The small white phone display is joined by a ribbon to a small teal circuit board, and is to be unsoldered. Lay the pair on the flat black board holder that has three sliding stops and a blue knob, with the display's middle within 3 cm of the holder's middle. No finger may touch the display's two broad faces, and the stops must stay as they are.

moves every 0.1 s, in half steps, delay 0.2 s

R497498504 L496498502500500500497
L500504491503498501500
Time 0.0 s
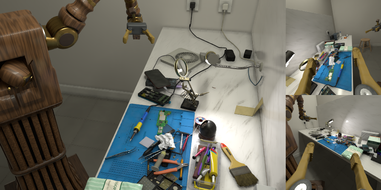C536 R397629375585511551547527416100e318557374 L492612507511507401401492489100e470545528

L503510471509494504491
L508522442515488508500
L512530415523482510493
L514540393529478512500
L515546382532476515493e480466363
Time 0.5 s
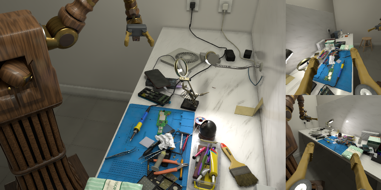C536 R397629375585511551547527416100e318557374 L494614499515513402402490483083e469542522

L514552375535474515500e477474343
L514556375536472517493e469480333
L514560375536472517500e458486334
L513564378536472517493
L514568380536472517500
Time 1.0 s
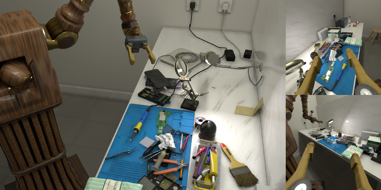C536 R397629375585511551547527416100e318557374 L498624475529537411408487464069e464537497

L512572381538472516495
L512576385538472516500e427528339
L511580388536472517500e425542343
L511588392535472515500
L512594397535472515500
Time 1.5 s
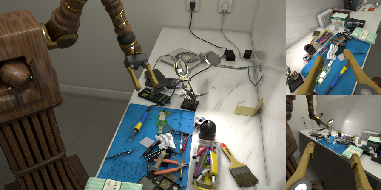C536 R397629375585511551547527416100e318557374 L501638451538560430417488445057e453538470

L512598406532474515500
L509598418532474515500
L508588437527478513500
L505574454521482509500
L503552471514488506500
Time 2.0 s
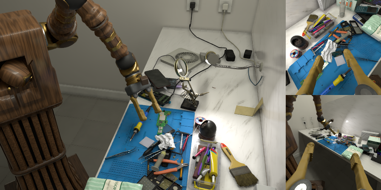C536 R397629375585511551547527416100e318557374 L504657433541578452429494430057e443549450

hold
hold
hold
hold
hold
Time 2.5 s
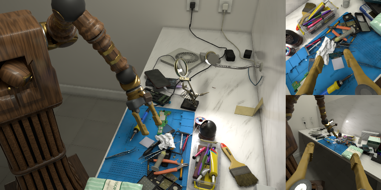C536 R397629375585511551547527416100e318557374 L504664429541582459433497426057e442553446

hold
hold
L497500506
hold
hold
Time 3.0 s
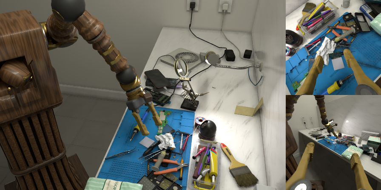C536 R397629375585511551547527416100e318557374 L504664429541582459433497426057e442553446

hold
L498502501
L503514496
L508528489
L514546484
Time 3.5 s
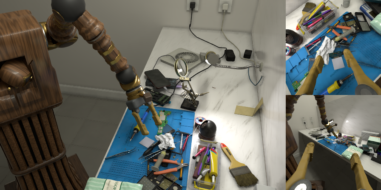C536 R397629375585511551547527416100e318557374 L505664430541582459433497426057e442553446

L515558481500502500500
L514560484
L510554488
L506542495
L503530496
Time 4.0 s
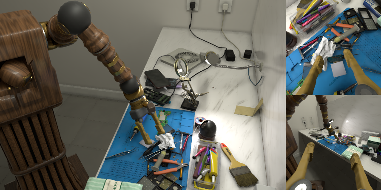C536 R397629375585511551547527416100e318557374 L508674426540582459433497426057e447563442

L500518500
hold
hold
hold
L497500504500500500479
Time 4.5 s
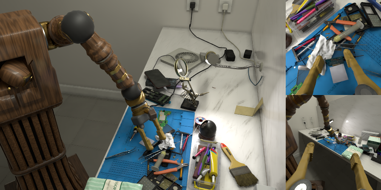C536 R397629375585511551547527416100e318557374 L508678425541582459432497426057e448567440

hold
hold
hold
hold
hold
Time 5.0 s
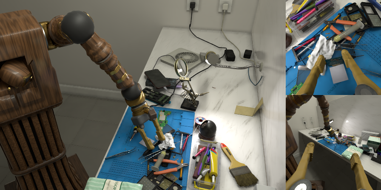C536 R397629375585511551547527416100e318557374 L508678425541582459433497426046e448567440

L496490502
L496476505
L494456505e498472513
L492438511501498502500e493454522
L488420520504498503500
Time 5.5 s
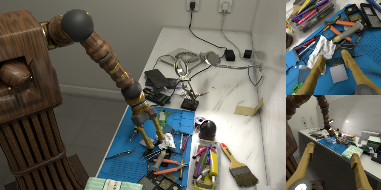C536 R397629375585511551547527416100e318557374 L508676425541582459433497426047e447564441

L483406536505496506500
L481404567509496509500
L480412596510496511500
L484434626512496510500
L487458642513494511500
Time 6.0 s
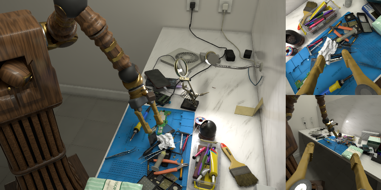C536 R397629375585511551547527416100e318557374 L506659434539584463435497424048e444546452

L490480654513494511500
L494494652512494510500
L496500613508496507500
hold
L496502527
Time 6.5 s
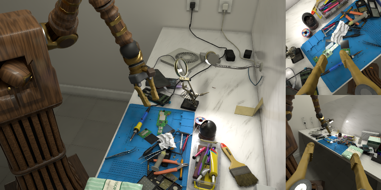C536 R397629375585511551547527416100e318557374 L504653460535589471437499422036e450536470

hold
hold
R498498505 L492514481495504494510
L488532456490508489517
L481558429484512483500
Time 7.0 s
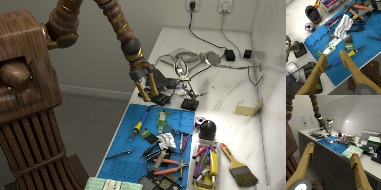C536 R397629375585511551547527416100e318557374 L504653463535589471438499422037e451536470

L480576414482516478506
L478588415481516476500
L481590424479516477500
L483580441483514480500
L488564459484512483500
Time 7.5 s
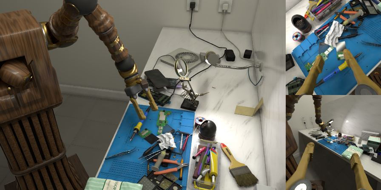C536 R397629375585511551547527416100e318557374 L501667447542581459431500428056e450555449

L492542477
hold
hold
hold
hold
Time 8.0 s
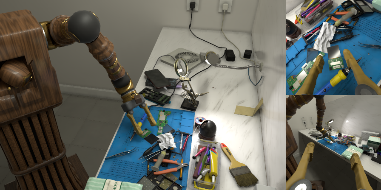C536 R397629375585511551547527416100e318557374 L500676442546575451427500432056e452568442

hold
L499504503
L499508503
L499510503
L499512503502502499500
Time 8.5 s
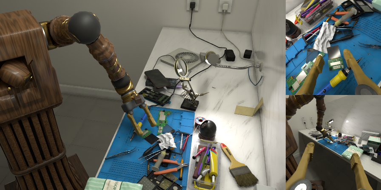C536 R397629375585511551547527416100e318557374 L500676442546574451427500432056e452569442

L499512503
L497514504
L499514503
L499514503501502502500
L499512503
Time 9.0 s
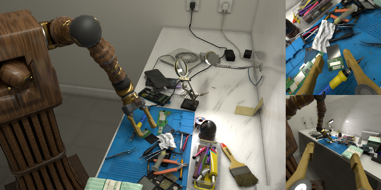C536 R397629375585511551547527416100e318557374 L500679442545575451426501432056e453571441

L499512503
L497512504
L497510504
L499508503
L499506503
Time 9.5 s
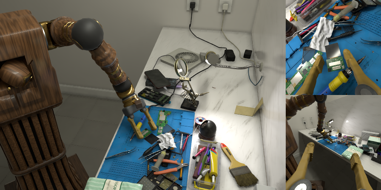C536 R397629375585511551547527416100e318557374 L500681442544575451426501433056e454573441

L499508503
L499508503
R497498504 L498498501
hold
R499498503
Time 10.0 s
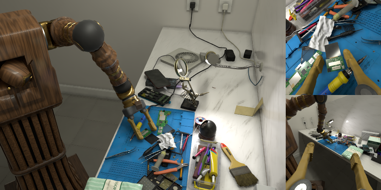C536 R397629376585511551547527416100e318557374 L500682442544575451426500433056e455574441

L499498503
hold
hold
L497500504
L497502504500500500488
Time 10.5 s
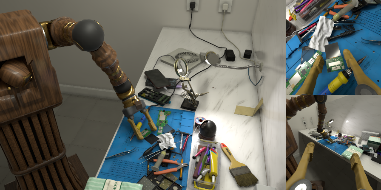C536 R397629376585511551547527416100e318557374 L500682441544575451426501433056e454574441

hold
hold
hold
hold
hold
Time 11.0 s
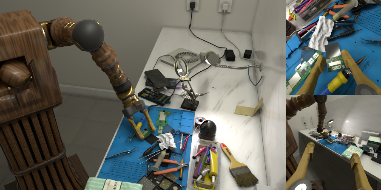C536 R397629376585511551547527416100e318557374 L500682441544575451426500433045e454574441

L500496504502500499500
L499492503503500501500
L499484503508500507500
L498476501515500512500
L497466499523500522500
